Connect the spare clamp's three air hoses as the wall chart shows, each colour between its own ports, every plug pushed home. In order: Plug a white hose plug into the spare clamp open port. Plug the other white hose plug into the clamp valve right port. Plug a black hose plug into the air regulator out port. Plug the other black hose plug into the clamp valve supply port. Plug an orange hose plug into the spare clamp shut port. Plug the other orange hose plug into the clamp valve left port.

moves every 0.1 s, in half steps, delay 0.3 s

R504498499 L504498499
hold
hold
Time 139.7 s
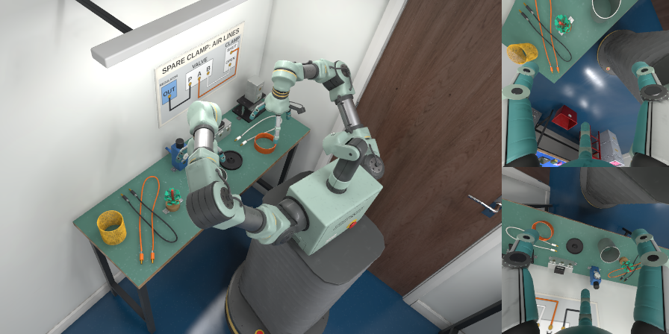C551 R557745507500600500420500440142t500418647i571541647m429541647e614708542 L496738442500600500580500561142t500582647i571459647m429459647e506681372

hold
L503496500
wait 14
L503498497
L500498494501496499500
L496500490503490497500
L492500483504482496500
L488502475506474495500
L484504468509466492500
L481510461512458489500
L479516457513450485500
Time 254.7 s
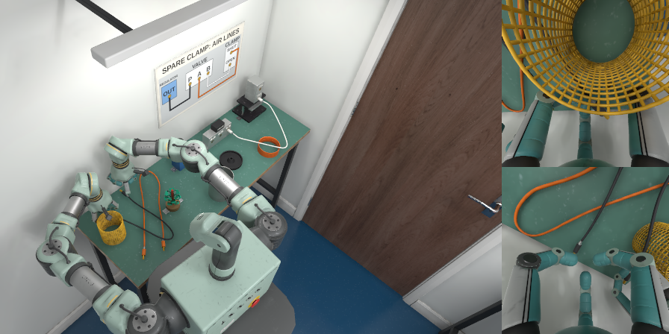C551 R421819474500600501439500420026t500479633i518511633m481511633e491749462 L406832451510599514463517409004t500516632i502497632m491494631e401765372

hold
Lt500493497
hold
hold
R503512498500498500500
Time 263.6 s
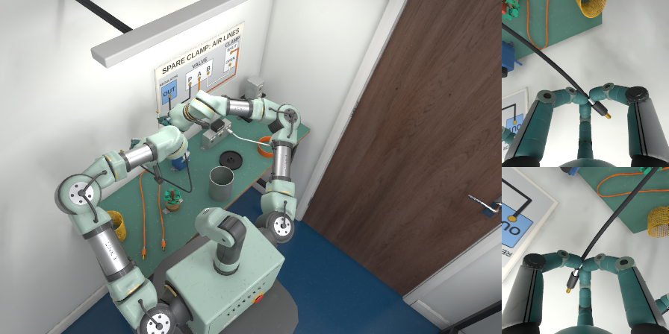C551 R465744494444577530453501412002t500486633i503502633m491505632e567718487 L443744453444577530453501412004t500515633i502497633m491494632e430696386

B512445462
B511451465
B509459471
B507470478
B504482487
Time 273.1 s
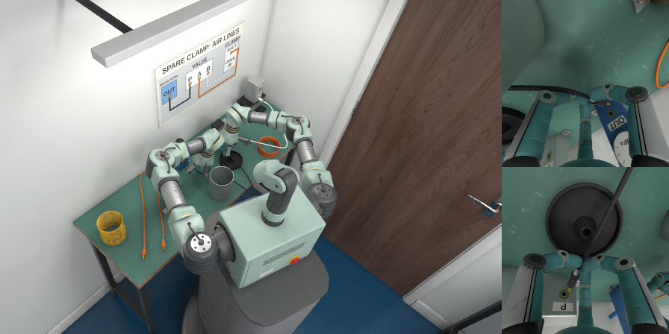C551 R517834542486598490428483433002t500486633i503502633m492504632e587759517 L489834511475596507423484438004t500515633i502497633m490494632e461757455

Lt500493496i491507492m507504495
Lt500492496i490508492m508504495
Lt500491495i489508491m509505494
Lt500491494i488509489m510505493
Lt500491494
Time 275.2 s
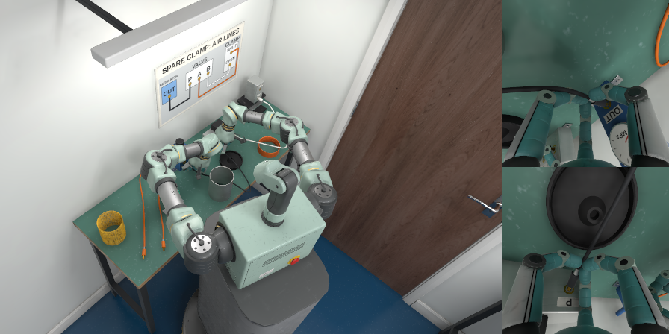C551 R512836547484598492426482435002t500486633i503502633m492504632e581760516 L484834515470594518416483448003t500514633i502497633m490495632e457756453

R498494499502500501500
R497494500506502505500 L494498501
R495494503512504510500 L490498502
R489492507525506520500 L486496507
R484488513534510528500 L481496510
R479486516540510533500 L476496517m510505493
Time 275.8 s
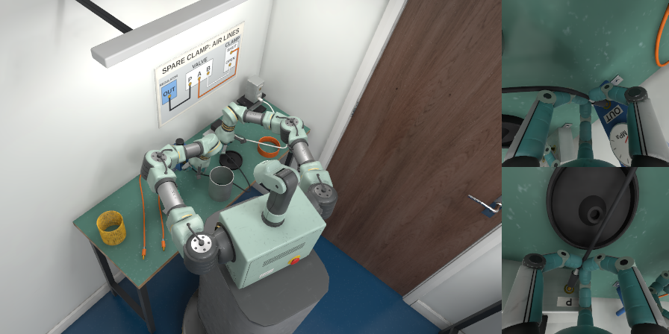C551 R512836547483598493426483435002t500486633i503502633m492504632e582760516 L484834515470594518416483448003t500514633i502497633m490495632e457757453

R473484520537510533500 L472498518
R472486518528506526500 L469494521
R469486521520504517500 L465494523
R467490522512502510500 L464494525
R468490523t500508496i489493492m507496495 L464494525
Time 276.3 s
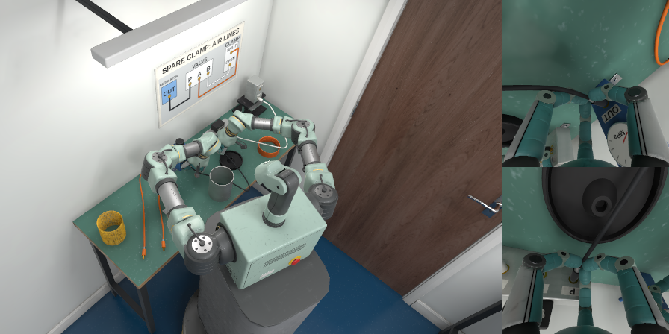C551 R510835549467593515425483436002t500486633i503502633m492504632e594763517 L482834516471594518416483448003t500514632i502496633m491495632e458757453

R472490521t500507496i490494493m506497495 L466494526
Rt500508496m507497495
Ri488493491m508496494
Rt500509496
Rt500510495i487493490m509495493
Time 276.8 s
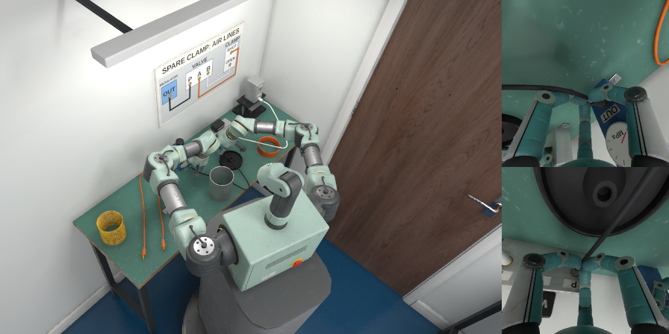C551 R509834550461589523424483438002t500485632i503502633m492504631e595765517 L482834516471594517416483448004t500513632i502495633m491494632e458758453

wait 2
R472488521 L464492528507502504500
R469486521505496504500 L463492526511502506500
R468484523506498505500 L460492527514504509500
R465484523508498506500 L459492528516502508500
R462486523 L457494527515502507500
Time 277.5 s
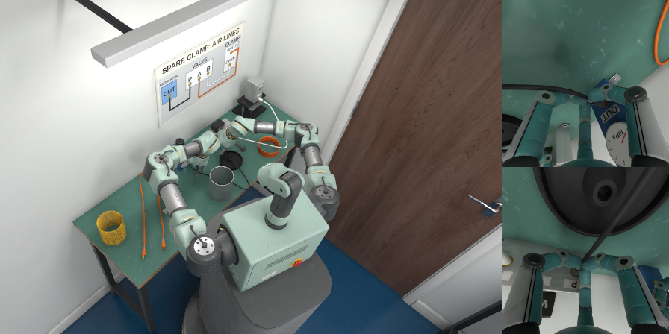C551 R509834550461589523424483438002t500485632i504501633m493504631e595765517 L482834516470594518416483448004t500513632i502495633m491494632e458758453

R462488523507496504500 L456496528512502507500
R462490524 L457498530
R464492525 L459500531
R467492527 L465498533
R470490527
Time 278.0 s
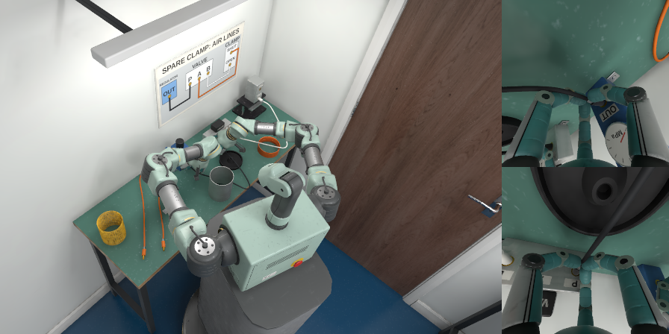C551 R508834551460588525423483439002t500485632i504500632m493504631e595766517 L481834516467591525416483448004t500512631i502494633m491493632e456758452

R471490526m506495495 L473492530504500501500
R472490524
R472490521 L470490527
R471490520
L468490526
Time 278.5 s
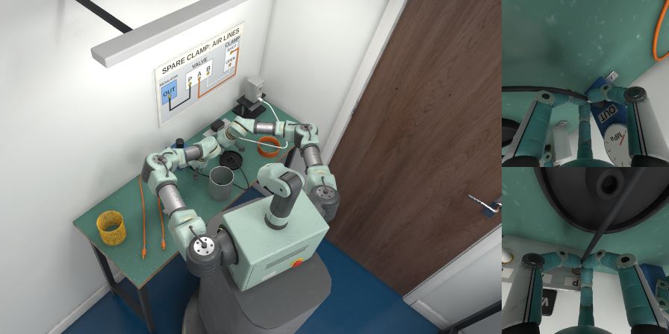C551 R508834552460588526423483438003t500484632i507499632m497505629e595766517 L480835517466591526416483448004t500512631i502495633m491493632e456758453

R470490517
L467490524
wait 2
R474492515 L470492524
R479492513 L472492521
R484494510 L479492516
R488494505i484494490m503496496 L483494512t500493496i487511490
R493496502t500508496i489497494m500498499 L486496507t500495497i493507493m506505495
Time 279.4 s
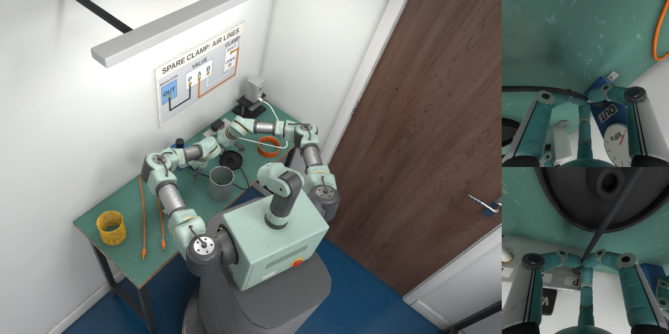C551 R507834552460588526423483438003t500484633i508499632m497504629e595766517 L480835517466591526416484448004t500512631i502495633m491493632e456758452

R496496499t500503498i499503498m494501501 L490496502t500500499i503501498m499501499
R497496497t500500499i506507500m490504503e508496499 L492496501t500504501i511497499m495499500
R497496497t500499500i507508500m489504504e506494499 Li512497500m495498501
Ri505508500m489504504 L494494501t500505503i512497501m494499502
R498492496t500499500i503505500m487504505 L494490501t500507503i511498501m494499502
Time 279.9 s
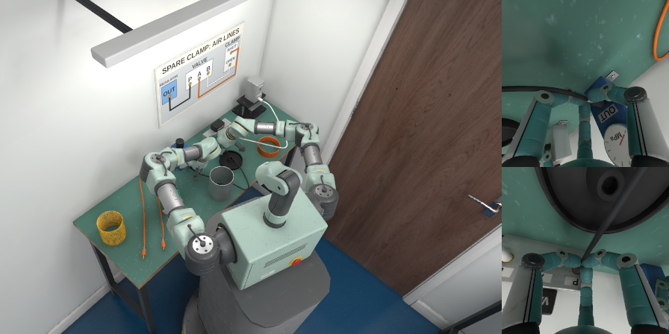C551 R508834552459587526424483437004t500484633i508499632m496504629e597766517 L480835517466590527416484448004t500512631i503494633m491493632e456758452

R502482494i501502500m486504505 L500480497t500508504i510499501m495499501
R506468492t500499500m487504505 L506468492t500504502
R514446486500498500500m488504505 L515450482500504500500t500499500m500500499
R523430478501494498500t500497500i503501500m487505503 L520432473498508499500t500501499i505499500m499499500
R532424467501484496500m495503501 L516422459496518499500m499499500
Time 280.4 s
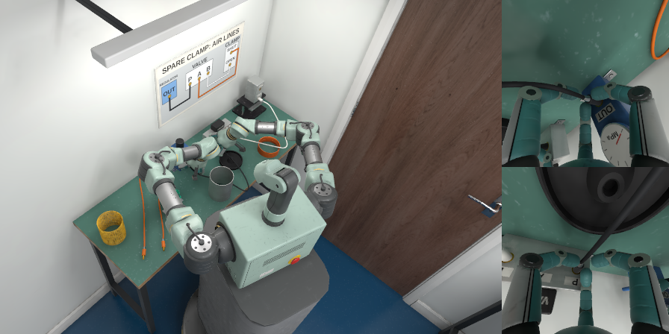C551 R508833551458587526425483437017t500482633i515509632m488508630e598764517 L479834518465590527416484448022t500519633i517490632m484491633e455757452

R537426458499470492500m503500498 L505424450494530498500
R540434452497454487500m506498498 L487436440490546497500i497500500
R539442449497442485500 L474444434488558495500i496501500
R539446447498434483500 L466448431485566496500i496501500
R537448445500428482500 L463450428485572496500
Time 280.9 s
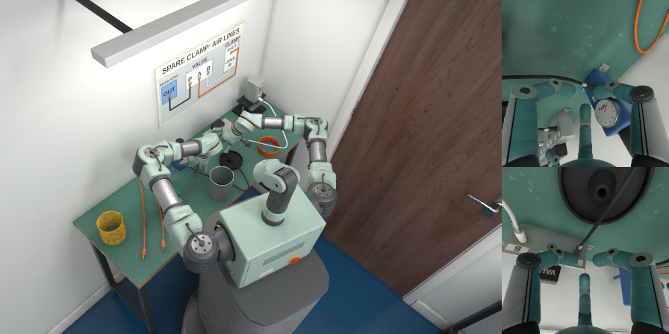C551 R513821547458588523430485431029t500479632i518510632m477513634e606756517 L483822512468590529412483456029t500521633i523489633m482490633e451747450

R540448445500426482500m501500500 L465452427485572496500
R540448442498426480500 L463452425485574496500i499500500
R540448442498426480500e498444496 L465450427485574496500
R540448442500428482500 L463450428485574496500
R539450444504426483500 L463450428484574497500
